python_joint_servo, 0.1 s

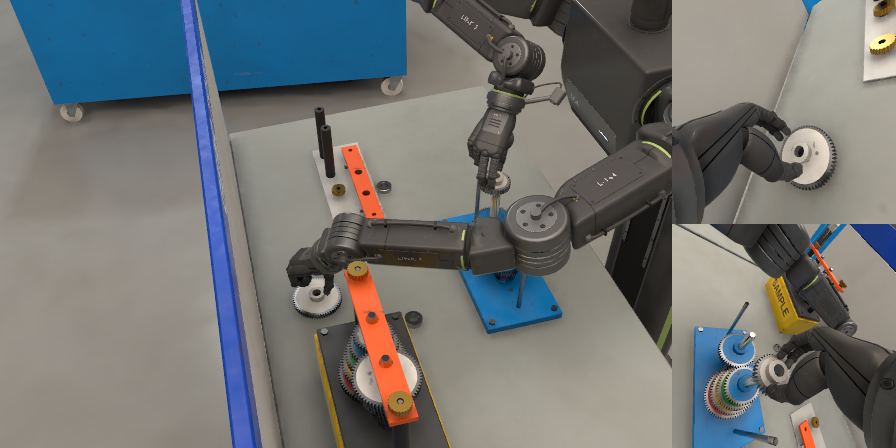R joints 109 18 -93 130 69 -68 76, 344 83 210, 0 0 -100, 71 71 0, 32, tips 12 16 104, 21 65 105, 5 57 103, -9 36 47, -19 36 43. L joints 78 21 -87 51 95 -46 -21, 687 103 49, 0 0 -100, -71 71 0, 40, tips 12 -13 104, 20 -66 106, 5 -66 105, -8 -34 56, -18 -33 50. Torso joints 712. Base. Camera 756 980 1047, -10 -71 -70, -97 21 -8
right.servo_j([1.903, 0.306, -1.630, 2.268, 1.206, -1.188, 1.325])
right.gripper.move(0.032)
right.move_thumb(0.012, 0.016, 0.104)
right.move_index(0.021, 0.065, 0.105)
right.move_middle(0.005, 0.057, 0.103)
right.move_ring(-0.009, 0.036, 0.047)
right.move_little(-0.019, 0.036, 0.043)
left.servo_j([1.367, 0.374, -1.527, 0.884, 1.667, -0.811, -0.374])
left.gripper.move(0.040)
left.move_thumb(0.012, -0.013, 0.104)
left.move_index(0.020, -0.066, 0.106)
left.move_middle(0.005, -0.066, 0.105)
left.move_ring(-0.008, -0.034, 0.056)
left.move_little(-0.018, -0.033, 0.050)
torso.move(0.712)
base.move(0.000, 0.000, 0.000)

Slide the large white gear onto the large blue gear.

right.servo_j([1.912, 0.284, -1.626, 2.264, 1.211, -1.191, 1.343])
right.gripper.move(0.018)
right.move_thumb(0.014, 0.033, 0.100)
right.move_index(0.019, 0.053, 0.103)
right.move_middle(0.005, 0.054, 0.103)
right.move_ring(-0.009, 0.036, 0.046)
right.move_little(-0.018, 0.036, 0.042)
left.move_thumb(0.011, -0.013, 0.104)
left.move_ring(-0.008, -0.034, 0.055)
